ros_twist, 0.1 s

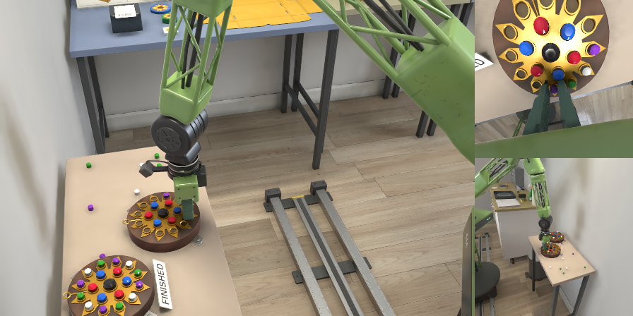R 746 -35 34, 0 0 -100, 48 -87 0, 16. Camera 370 680 839, 27 -73 -63, -94 -34 0

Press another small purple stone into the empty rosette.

twist: {linear: {x: -0.005, y: -0.003, z: -0.003}, angular: {x: 0.00, y: 0.00, z: 0.00}}
gripper: {position: 0.026}
